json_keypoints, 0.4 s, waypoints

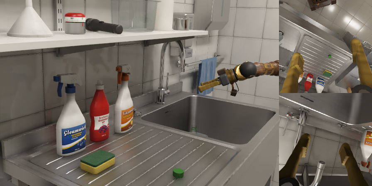R 486 -577 1039, 78 -44 -46, 49 87 -1, 65. L 434 -8 1336, 0 0 -100, 0 100 0, 100. Camera 1030 750 1357, -18 -95 -25, -98 17 3
{"right": {"points": [392.6, -524.8, 1094.1, 465.1, -614.0, 1039.6, 506.1, -540.1, 1038.9]}, "left": {"points": [433.6, -7.7, 1456.2, 433.7, 52.2, 1336.1, 433.8, -67.8, 1336.2]}}

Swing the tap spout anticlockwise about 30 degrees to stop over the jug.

{"right": {"points": [424.7, -519.4, 1190.9, 495.6, -611.0, 1138.4, 538.8, -538.3, 1138.0]}, "left": {"points": [433.5, -7.7, 1456.2, 433.6, 52.1, 1336.2, 433.7, -67.9, 1336.3]}}
